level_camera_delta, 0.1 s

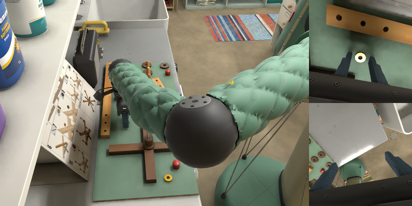R -5 499 1391, 0 100 0, 24 0 97, 110. L -99 743 759, 0 100 0, -8 0 100, 39. Camera 769, 0 66 75, 100 -1 0

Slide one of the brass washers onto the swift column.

R500500500500500500500 L500504500500500500500
